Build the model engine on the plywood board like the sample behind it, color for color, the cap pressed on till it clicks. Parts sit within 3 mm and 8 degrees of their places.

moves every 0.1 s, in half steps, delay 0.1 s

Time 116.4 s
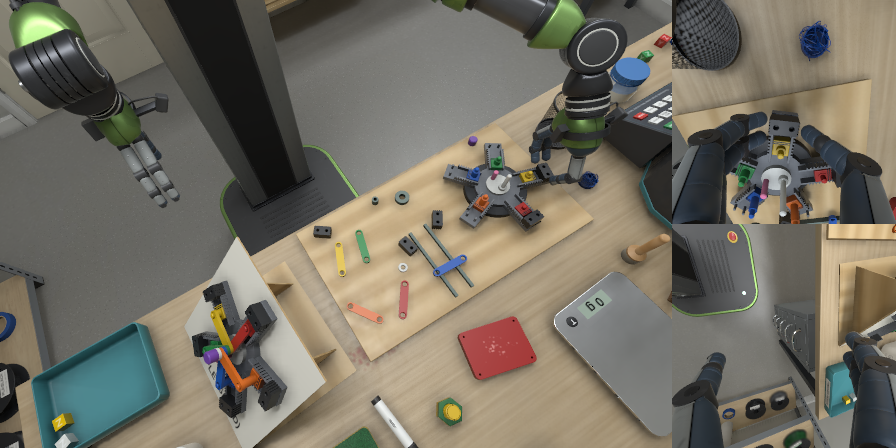C565 R412634336515596475547471417126t500425646i512574647m488574647e370560409 L594659346501600501524501403035t500527646i512475647m488474646e518575401

L467426489500532500500t500499500i500501500m500500501
L444444480500554500500t500497500i500503500m500502500
L425470473502572500500t500499500i500501500
L420486468502580500500t500497499i500502499m500503499
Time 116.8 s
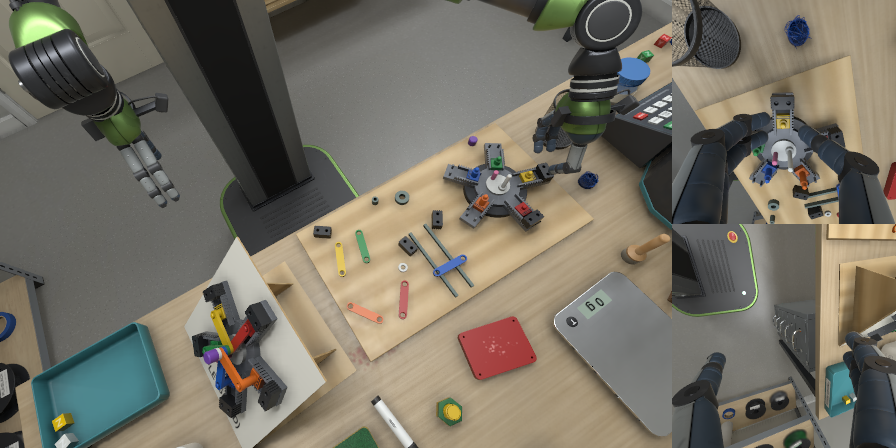C565 R412634336515596474547471417126t500425646i512574647m488574647e370560409 L588648344502600501505501400030t500524645i512477646m488476647e513576403

L416496468502584502500t500500501i500500501m500501500
L414500467500586502500i500499500
L416500468500586502500t500501501
L415498470500584502500
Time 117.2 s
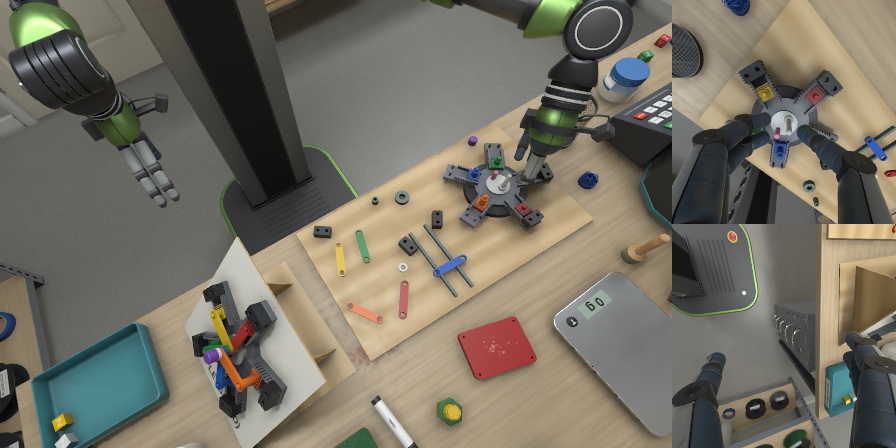C565 R412634336515596475547471417126t500425646i512574647m488574647e370560409 L575647338502600501458502409029t500523646i512478647m488477646e511576403

L415498470502584502500
L416498468502584502500
L416500468502584502500
L416500468500584502500
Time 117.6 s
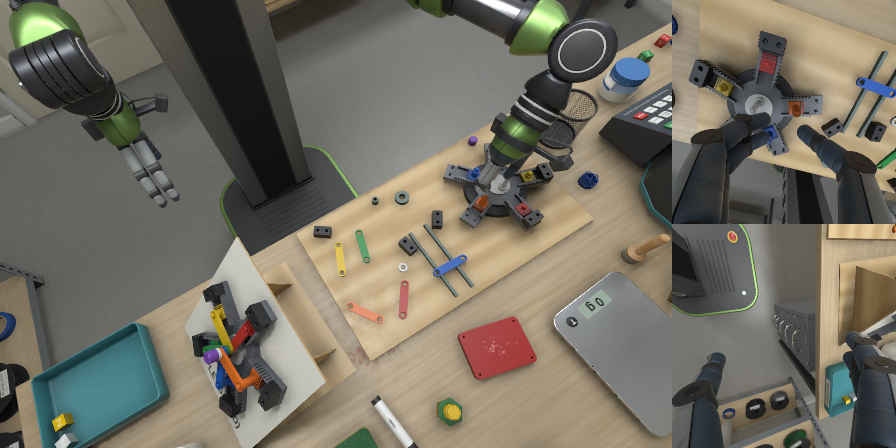C565 R411634336515596474547471417126t500425646i512574647m488574647e370560409 L561647333503600501421502439029t500523646i512477646m488477647e510576400

L414500467500584502500
L416500468500582500500
L421510470502576500500
L433524476502566500500
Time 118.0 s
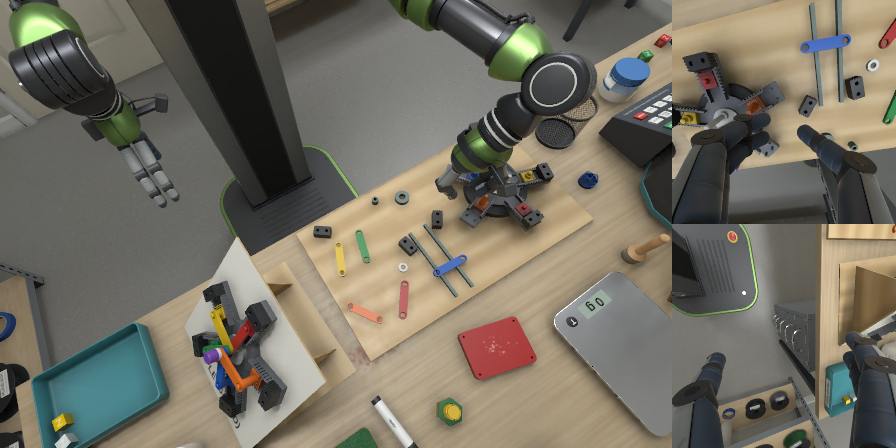C565 R412634336515596475547471417126t500425646i512574647m488574647e370560409 L547647328503600500402503483029t500523646i512477646m488477647e509576397

L452548485502548502500
L471564492500528502500
L488564496
L496550499
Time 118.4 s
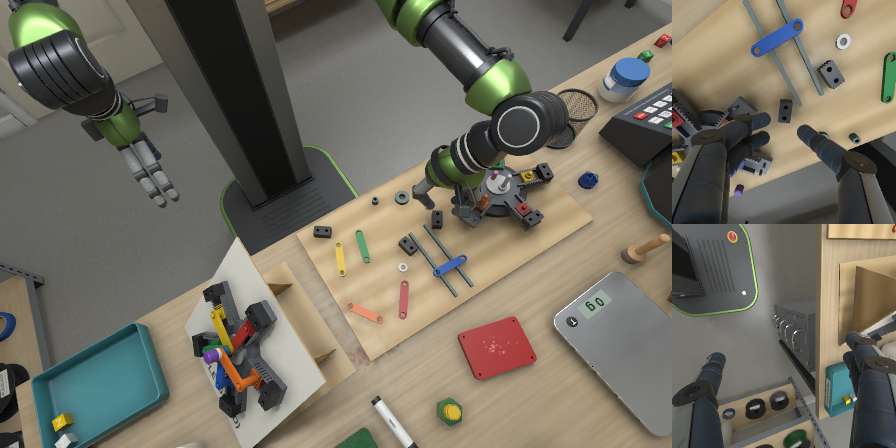C565 R411634336515596475547471417126t500425646i512574647m488574647e370560409 L539655325502600500400502509029t500523646i512477646m488477647e509575392

L500528502
L500512502
hold
hold
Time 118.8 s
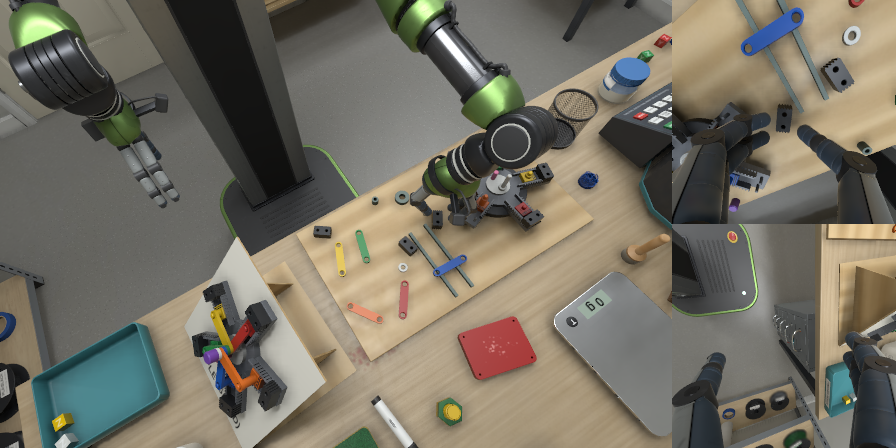C565 R412634336515596475547471417126t500425646i512574647m488574647e370560409 L539660325502600500400502510029t500523646i512477646m488477647e510574390

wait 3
L500506500
L500512500
L500522500
L500528502
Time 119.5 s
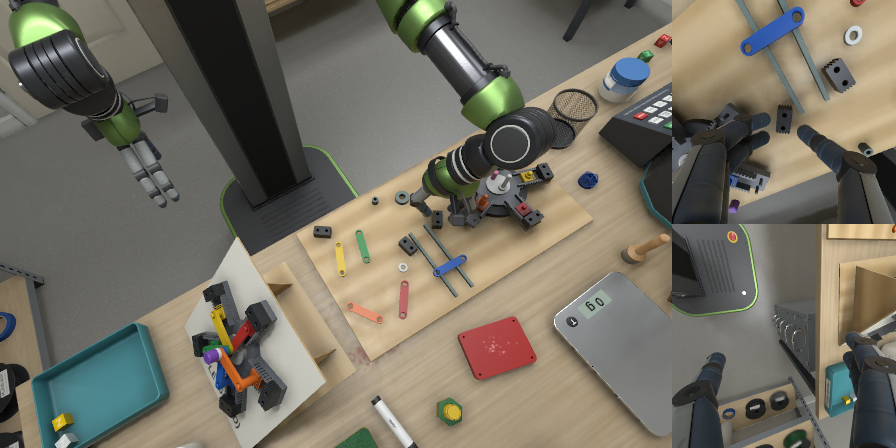C565 R411634336515596475547471417126t500425646i512574647m488574647e370560409 L539661325502600500400502510029t500523646i512477646m488477647e511574389

L500526502
L500520500
hold
hold
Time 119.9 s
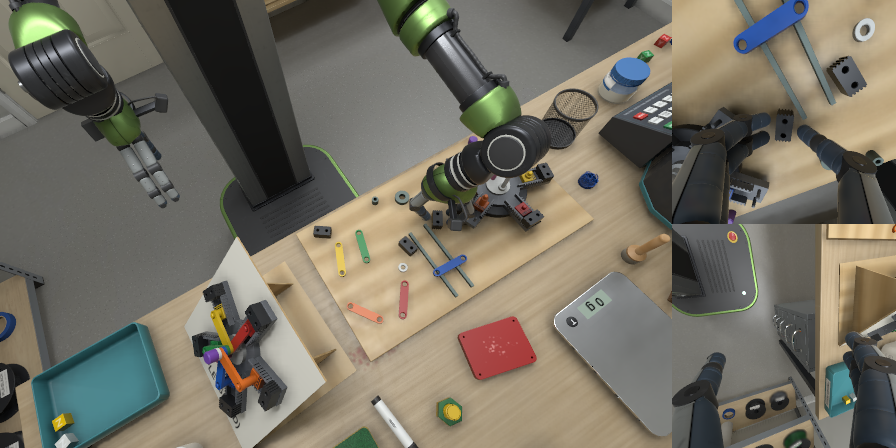C565 R411634336515596475547471417126t500425646i512574647m488574647e370560409 L540666324502600500400502510029t500523646i512477646m488477647e512573388

hold
L500500502t500495500i500503501m500504500
Lt500494500i500504501m500505500
Li500504500m500505500
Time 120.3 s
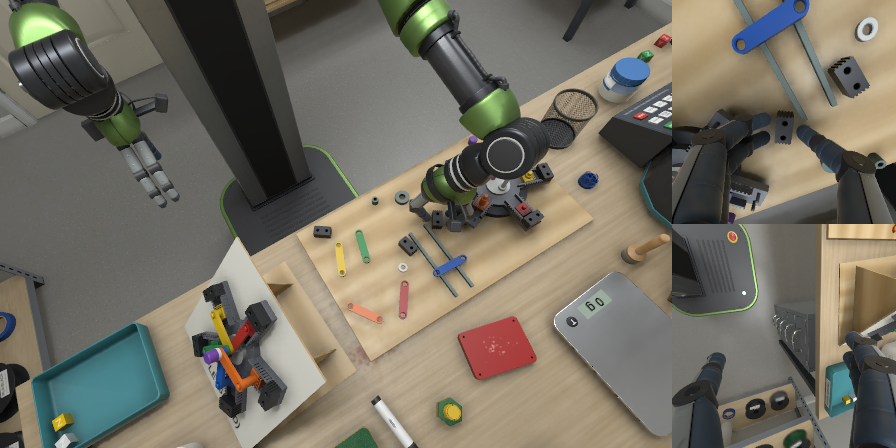C565 R411634336515596475547471417126t500425646i512574647m488574647e370560409 L540666324502600500400502510026t500521646i512478647m488479647e512573387

Lt500494500i500506500m500505500
Lt500494500i500506500m500505500
Lt500494500m500505500
Lt500497499i500502499m500502499
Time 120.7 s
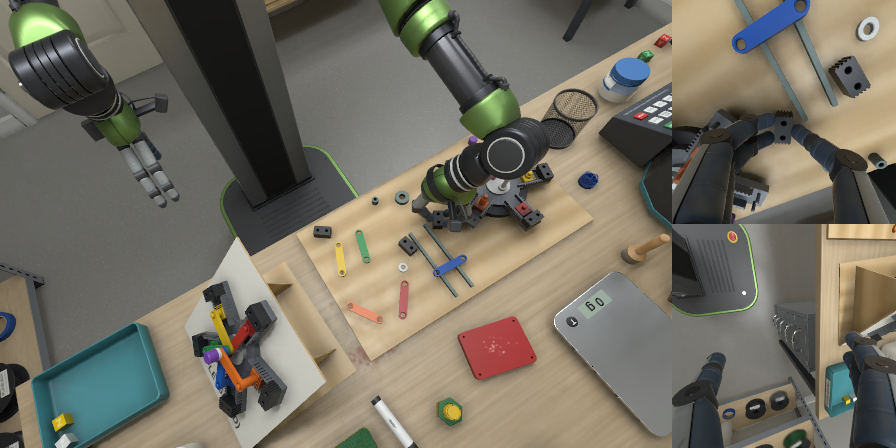C565 R411634336515596475547471417126t500425646i512574647m488574647e370560409 L540666324502600500400502510016t500516646i512483647m488483647e512573387

Lt500494497i500504498m500504498
Lt500492496i500505497m500505497
Lt500493497m500505498
Lt500493497i500507498m500506498
hold
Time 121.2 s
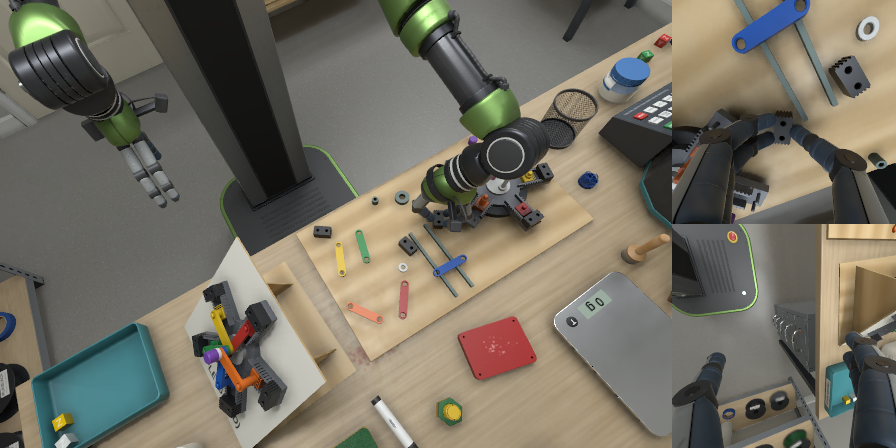C565 R411634336515596475547471417126t500425646i512574647m488574647e370560409 L540666324502600500400502510015t500515645i512483647m488483646e512573387

hold
L498486502
L498468502
L500438502
